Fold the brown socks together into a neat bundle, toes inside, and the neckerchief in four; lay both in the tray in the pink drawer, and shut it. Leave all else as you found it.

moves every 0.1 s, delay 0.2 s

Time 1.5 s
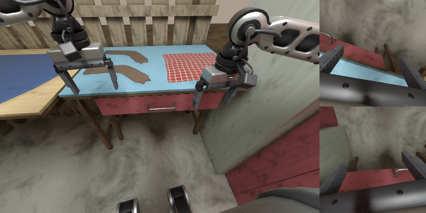C545 R544566319500600500402500478110e609522291 L448554323500600500402500478110e397508273 E487545

hold
R500497500 L500497500
R500491500e500491500 L500491500e500491500
R500482500e500482500 L500482500e500482500
R500476500e500478500 L500476500e500477500
R500474500e500477500 L500475500e501477500
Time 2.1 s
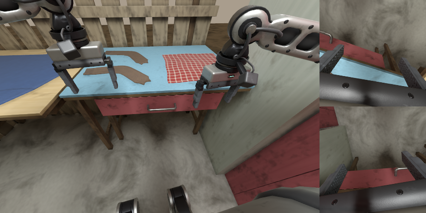C545 R544566319500600500402500479110e609523291 L448554323500600500402500478110e397509273 E487545

R500478500e500479500 L500478500e500479500
R500481500e500480500 L500480500e500480500
R500485500e500481500 L500484500e499482500
R500491500e501487500 L500491500e499488500
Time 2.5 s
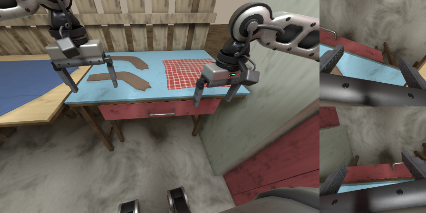C545 R544565319500600500402500479110e609523291 L448553323500600500402500478110e397509273 E487545

hold
L500501500
hold
hold
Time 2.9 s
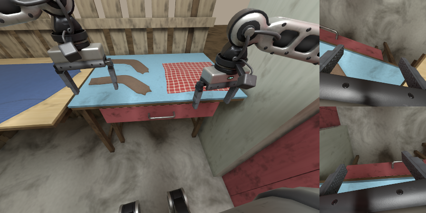C545 R544566319500600500402500478110e609522291 L448554323500600500402500478110e397509273 E487545

hold
B505500506
B515500519
B528501535
B540502550
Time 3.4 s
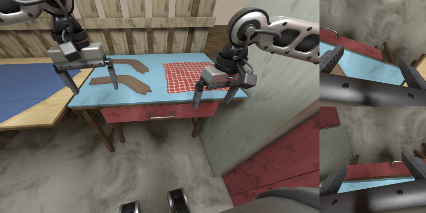C545 R544566319500600500402500479110e609522291 L448554323500600500402500478110e397509273 E487545

R498500501 L498501501 B548503561
B553503567
B554503567
B551503564
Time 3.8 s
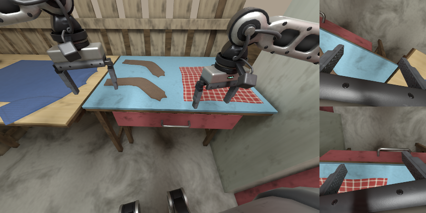C545 R543566319500600500402500478110e609522291 L448554323500600500402500478110e397509273 E487545

R500500500 B544503556
B534502545
B522501530
B510500512
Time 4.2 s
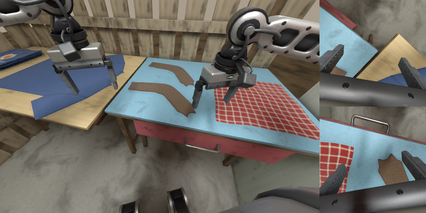C545 R543566319500600500402500479110e609522291 L448554323500600500402500478110e397509272 E487545

R502499498 L502499499 B504500496
B506500482
B512499470
R500501501 B519499459
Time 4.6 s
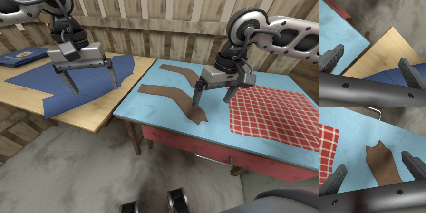C545 R544566319500600500402500479110e609522291 L448554323500600500402500478110e397509273 E487545

L501500501 B525499449
R501500500 B529499439
L501500501 B531498432
R501500500 B533498427
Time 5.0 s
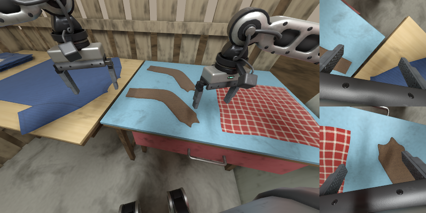C545 R544566319500600500402500479110e610522291 L448554323500600500402500478110e397509273 E487545

B535498425
B535497425
B534497426
B532498430
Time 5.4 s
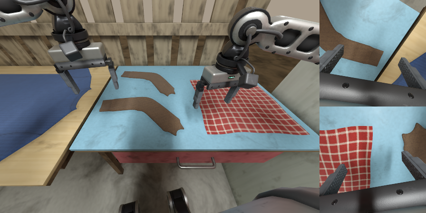C545 R544566318500600500402500479110e610522291 L449554323500600500402500478110e398508273 E487545

B529498436
B525499444
B521499454
B516499465
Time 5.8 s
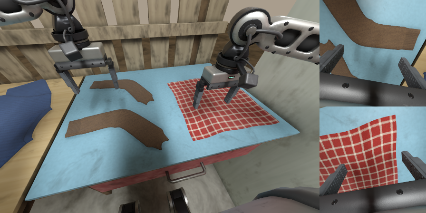C545 R544566318500600500402500479110e610522291 L449554323500600500402500478110e398508273 E487545

R499500500 L499500499 B511500477
B505500489
hold
hold
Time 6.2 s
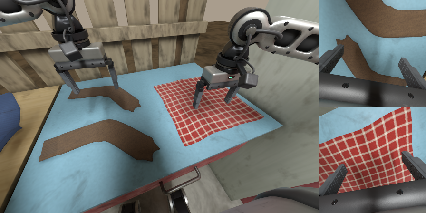C545 R544566318500600500402500479110e609522291 L449554323500600500402500478110e397508273 E487545

R500500500
L499500500
hold
hold
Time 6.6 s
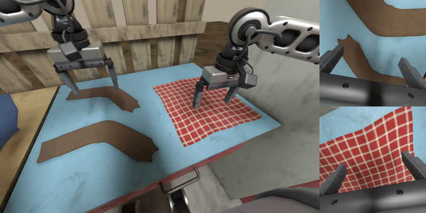C545 R544566318500600500402500479110e610522291 L449554323500600500402500478110e397509273 E487545

E501500
E513501
E537503
E558505
E562505
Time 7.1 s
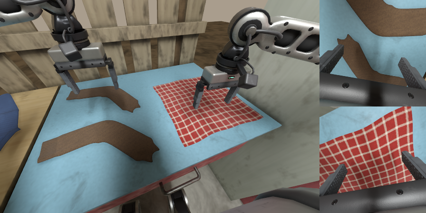C545 R545566318500600500402500480110e610522290 L449554324500600500402500479110e398509274 E488545

E544503
hold
hold
hold
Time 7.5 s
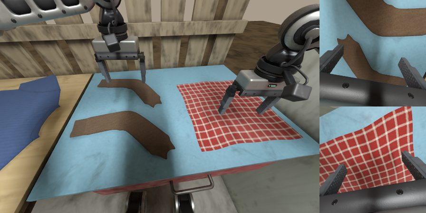C546 R564566305500600500400500503110e621522262 L473554333500600500400500503110e411508297 E501546

hold
hold
hold
R479505513500509500489 L483509518505500500489
R458510525500517500479 L467517535509500499479
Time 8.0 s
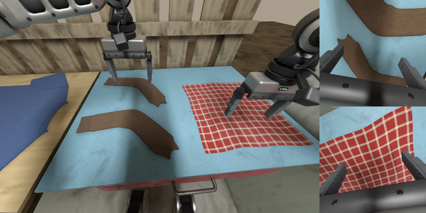C546 R566566303500600500400500506110e622522259 L476554333500600500400500506110e413508299 E503546

R448512530500520500500 L458522543510500499500
R449511529500521500489 L460520542511501500489
R450511529500521500500e458496543 L461519541511501500500
R449512530501521500489e456498538 L460520542511500499489
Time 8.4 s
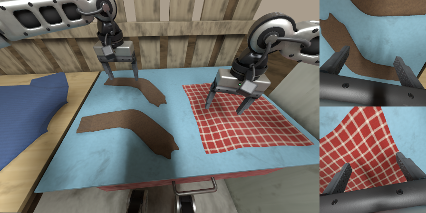C546 R549570313500600500405500530078e613521274 L462561348501599512400500506078e406513297 E503546

R449511530501520500500e453500534 L460520542511500499500
R450512530500520501490e450501530 L461519541511501499490
R450512530501521501500e450504525 L461519541511501500500
R450511530501521500489e447506521 L460519542511500500489
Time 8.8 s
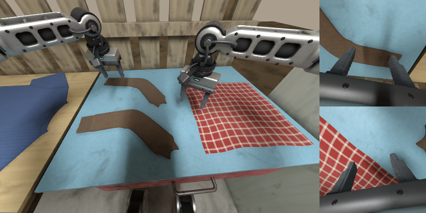C546 R527575326501600499418501558057e593520291 L445570366502596528400500507057e400519294 E503546

R449511530501520500500e443506517 L460519542512500499500
R453511528501519500500 L463517539511500499500
R471507517501512501500 L478510524507500500500
R491502506 L494503508
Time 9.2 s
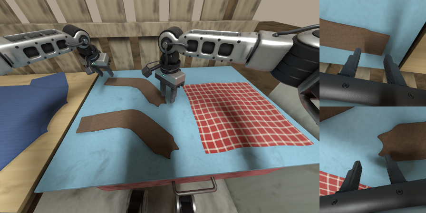C546 R505580339501600500440501580046e570522301 L427578384503590543400500508046e398525294 E503546

hold
R500499501500500500500 L501499500
hold
R500500500
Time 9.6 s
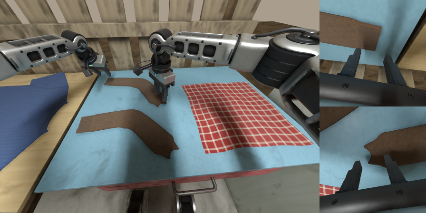C546 R501581342500600500446500584046e561523303 L424580388503588547400500508046e398528294 E503546

hold
hold
R499509503 L504509500
R498518505 L508518499
R497521505 L507521499
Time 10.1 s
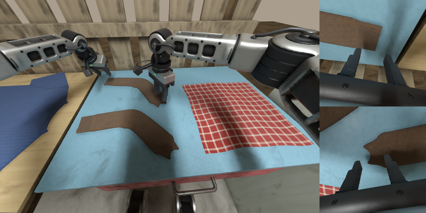C546 R501581342500600500446500584046e561523303 L424580388503588547400500508046e399528294 E503546

R498517504 L505518499
R499514501 L503514499
R500512500 L501512499
R500507500 L500507500
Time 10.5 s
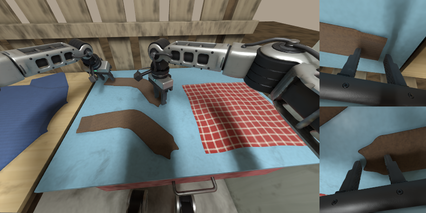C546 R500589344500600500446500584046e558528303 L427587388503588547400500507046e399531295 E503546

hold
hold
L500506500499500500500
R500506500499500499489 L500506500499500500489
R499506502 L502506500
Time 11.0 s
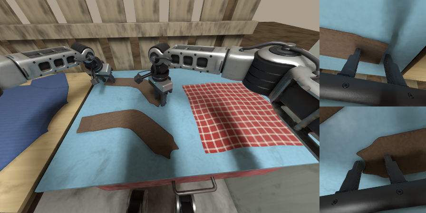C546 R500590345499600501446499584046e559529303 L427589388504588548400500507046e399532295 E503546

R498506504499500500477 L505506499499500501485
R497505505 L506505499
R497505505498500499490 L506505499499500501490
R497505505 L506505500
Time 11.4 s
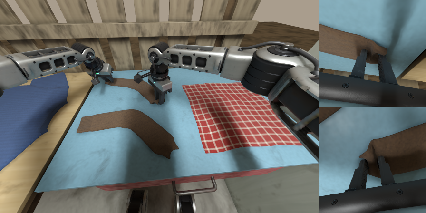C546 R499590346499600501446498584023e558529303 L428589388504588548400501507022e400532295 E503546

R497504505499500499494 L506504500499500500494
R497504506500500500494 L507504500499500500494
R497504505 L506504499
hold
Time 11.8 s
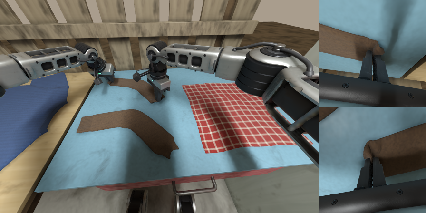C546 R497590348500600500446500584004e554529303 L431589388504588548400500507004e400532296 E503546

R499502501 L501502500
R500491501 L501491500
R500479500 L501479499499500500495
R500470494 L500469493
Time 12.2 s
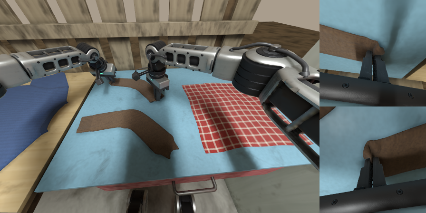C546 R497590349500600501446499584004e553529303 L432589387503588548400500507004e401531296 E503546

R500468487 L499468487e490482492
R500467482 L499467483
R500467480 L499467480
R500467479 L499467479
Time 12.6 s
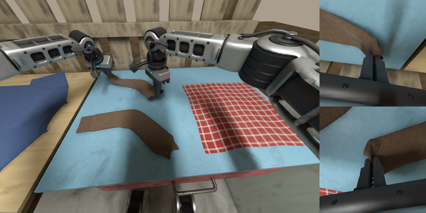C546 R497579346500600501446499584004e555523303 L432578384503588547400500507003e398526294 E503546

R499469480 L500469481
R500481488 L500481488
R500494496 L500494496
hold
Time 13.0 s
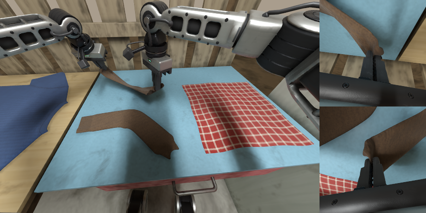C546 R496564337500600501446499584004e559515301 L432563376503588547400500507003e393520288 E503546

hold
hold
hold
hold
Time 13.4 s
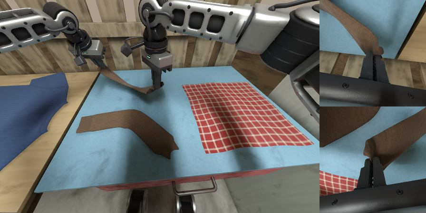C546 R496563336500600500446499584004e559514301 L432562375503588547400500507003e392519288 E503546

hold
hold
hold
R505500485500497500500 L502501477494497500500
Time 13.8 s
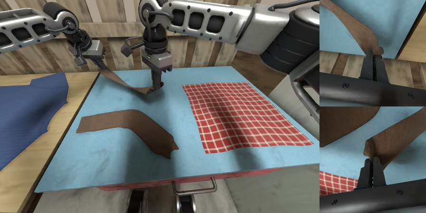C546 R496563336500600500446500584004e559515301 L432562375503588547400500507003e392519288 E503546

R510500470500494500500 L504501453489493499500
R513499464500492500500 L504500443487491499500
R512500464499492500500 L504501443486491499500
R512500464499493499500 L504502444486491499500e490494486
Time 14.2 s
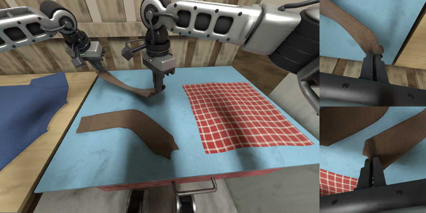C546 R499563330500600500442499582004e564514301 L433562365502592540400501502003e389519285 E503546

R512500464500493499500 L504501444486490499500
R510503465500493500500 L503504446487491499500
R507508467499494500500 L501508450489493500500
R501515470e505502499 L497515458493496500500
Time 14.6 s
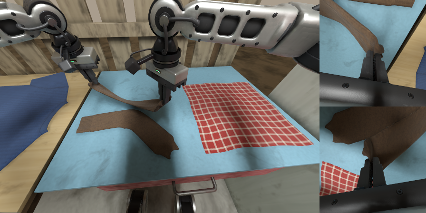C546 R504563314500600501433500574004e574514299 L435563341499598521401501488003e384517278 E503546

R496522472499499500500 L494522467496498500500
R494526476 L493527474
R494528479 L494528479
R495528483 L495528483
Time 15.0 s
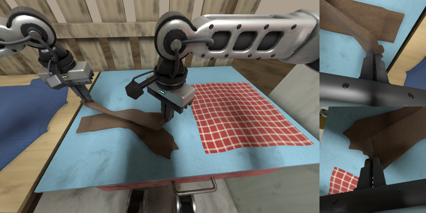C546 R505569301500600500429500571004e577515298 L434569322498599511402500482003e379521271 E503546

R496526487 L496526487
R498516493 L498516493
R499505498500499500540 L500505498500499500540
R500500500500499500540 L500500500500499500540
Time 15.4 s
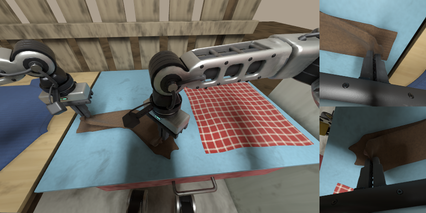C546 R502581293500600500429500571004e574521300 L431581315498599510402500482003e376525265 E503546

R500498501500500500540 L500498500500500500540
R500497501500500500529 L500497500500500500529
hold
R500499500
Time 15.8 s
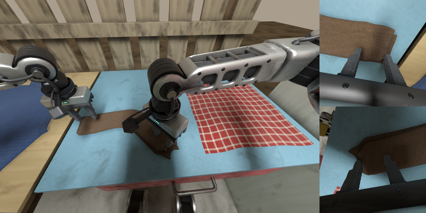C546 R502582292500600500429500570044e573521300 L431582314498599510402500481046e375526264 E503546

hold
hold
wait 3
R506480503500502500500 L507480496500503500500
R516463506501504499497 L518464491500507500500
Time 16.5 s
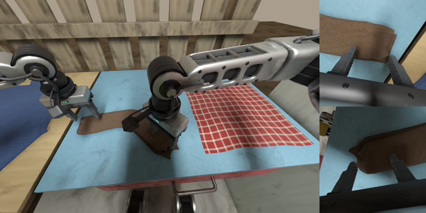C546 R502582292500600500429500570066e574521300 L431581314498599510402500481065e375526264 E503546

R533469513501506498500 L536473486499513501500e514481523
R548486520501509497500 L552491482497519502500
R556493524502511496500 L560498481497522502500
R557494524502512496495 L561500480498523501500
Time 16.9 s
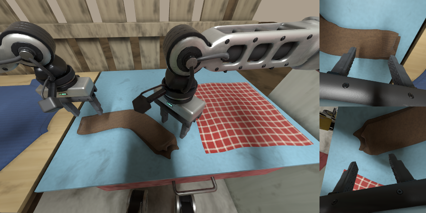C546 R512570297502600501434501575063e581515297 L443571310498600509400499495065e378521269 E503546

R556494523501512496500e539498473 L560500480498523501500
R557494523501512496500 L560500481497523501497
R557493524502511496500 L560499481497523501500e556487537
R557494524502511496496 L560499480497522501500e562490532
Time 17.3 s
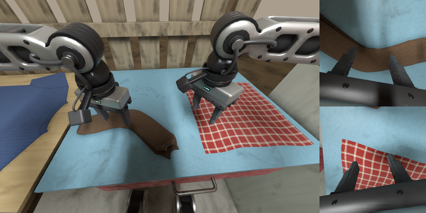C546 R537568307507600502448502586058e600515286 L469571301498600507405496530065e395515289 E503546

R556494523502512495500 L560499480498522501500e565494526
R556493523502512495497 L558503481498522500500e563499519
R556493523502511496500 L547517483498516500500e553506513
R556494523502511496500 L533529485499510500500
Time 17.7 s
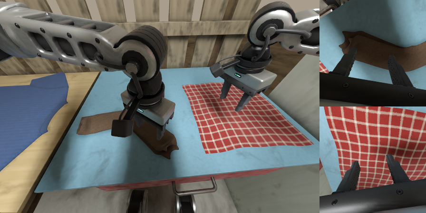C546 R562565317514599503464502593051e612516274 L495571292497600504420496560062e422510304 E503546

R556494524502512496500 L517522491
R556493524502512496496 L505508497
R556493523502511496500 L500501500
R551494522502510496500
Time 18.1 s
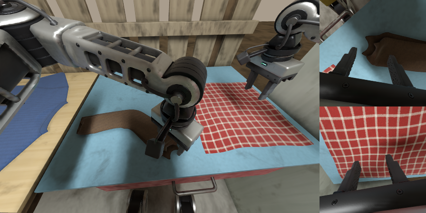C546 R587562327519598502482502598047e617518268 L507579287497600502429496570062e441514308 E503546

R532497514501507497500 L500500501500501500500
R510499505
hold
hold
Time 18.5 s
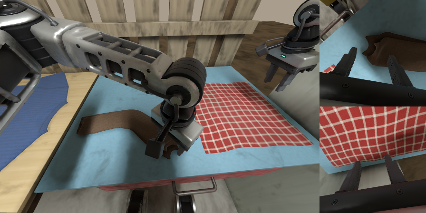C546 R605560334524597501494501600047e617518267 L507579287498600502429497570062e440514308 E503546

hold
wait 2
R499500501
hold
R499500500
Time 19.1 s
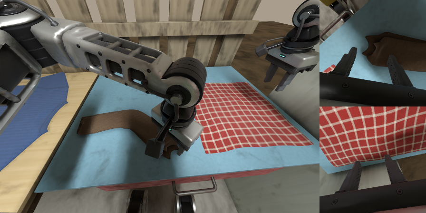C546 R605560334524597501494500600047e617518267 L507579287498600502429497571062e441514308 E503546

hold
hold
L497509502
L494519505
L494522506
